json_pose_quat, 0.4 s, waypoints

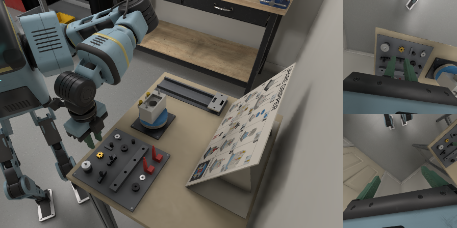R 429 -55 1186, 0 0 -100, 0 100 0, 110. L 421 271 957, 0 1 -100, -54 84 1, 22. Base. Camera 904 254 1554, -59 34 -74, 47 88 3
{"right": {"position": [0.429, -0.055, 1.186], "rotation": [0.000, 0.000, 1.000, 0.000], "gripper": 0.110}, "left": {"position": [0.421, 0.271, 0.957], "rotation": [0.000, -0.279, 0.960, 0.006], "gripper": 0.022}, "base": [0.000, 0.000, 0.000]}

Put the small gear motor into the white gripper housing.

{"right": {"position": [0.429, -0.054, 1.186], "rotation": [0.000, 0.000, 1.000, 0.001]}, "left": {"position": [0.444, 0.225, 0.928], "rotation": [0.002, -0.279, 0.960, 0.001]}}
